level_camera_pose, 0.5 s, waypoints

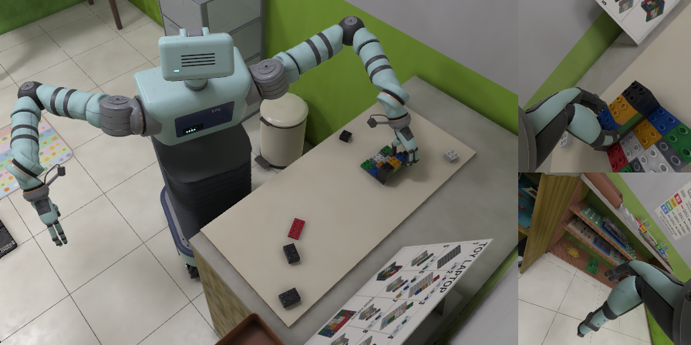R -576 1068 603, 0 100 0, 41 0 -91, 81, tips 13 -10 103, 18 89 104, 3 90 105. L 436 1008 812, -2 100 -2, -66 0 75, 31, tips 12 -17 104, 20 -61 105, 4 -61 104. Base. Camera 1892, 0 80 60, 100 0 0
R356767401500600500541500409081t500500500i500500500m500500500 L609752453498600498434500575031t500500500i500500500m500500500 B500500500

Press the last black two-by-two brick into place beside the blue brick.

L609749453498600498432500573046t501508501i500492501m501492501
